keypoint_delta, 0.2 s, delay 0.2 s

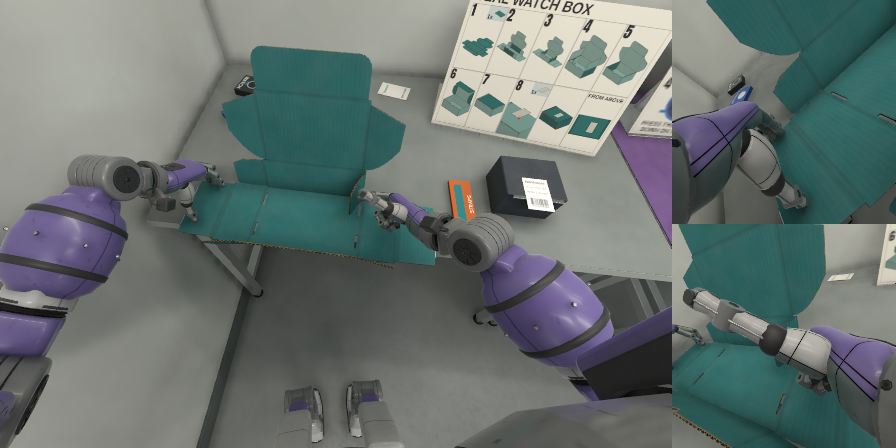R 57 490 276, -75 66 -4, 3 9 100, 41, tips 123 19 41, 29 111 121, 5 40 64, -10 37 59. L -297 522 366, 0 100 1, -34 1 -94, 86, tips 15 3 125, 21 -98 126, 4 -97 125, -12 -98 121. Base. Head -6 60. Camera 1389, 0 87 50, 100 0 0

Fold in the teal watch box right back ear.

R477501507504509511507506502t500500500i500500500m500500500r500500500 L500511498505499512495500484t501495500i500501500m499503502r500500500
